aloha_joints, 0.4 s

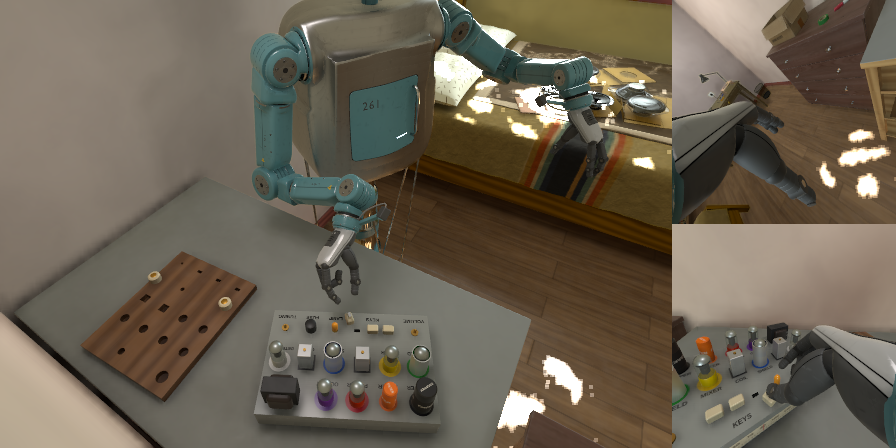R joints 0 12 -20 120 -40 -91 109, 435 -291 138, 61 -2 -79, 9 -99 10, 16, tips 15 25 124, 16 69 125, 6 43 74. L joints -9 55 18 122 51 -74 17, 396 423 205, 0 0 -100, -100 0 0, 96, tips 15 12 123, 21 -106 124, 4 -106 125. Torso joints 436. Base. Camera 862 -517 816, -64 32 -70, 47 88 -3
[-0.157, 0.960, 0.313, 2.121, 0.887, -1.299, 0.292, 1.00, 0.015, 0.012, 0.123, 0.021, -0.106, 0.124, 0.004, -0.106, 0.125, 0.004, 0.218, -0.351, 2.101, -0.702, -1.591, 1.910, 0.17, 0.015, 0.025, 0.124, 0.016, 0.069, 0.125, 0.006, 0.043, 0.074, 0.436, 0.000, 0.000, 0.000]

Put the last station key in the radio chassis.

[-0.156, 0.961, 0.314, 2.122, 0.887, -1.300, 0.293, 1.00, 0.015, 0.012, 0.123, 0.021, -0.106, 0.124, 0.004, -0.106, 0.125, -0.021, 0.158, -0.450, 1.930, -0.898, -1.615, 2.415, 0.11, 0.015, 0.030, 0.123, 0.016, 0.062, 0.124, 0.006, 0.043, 0.075, 0.436, 0.000, 0.000, 0.000]
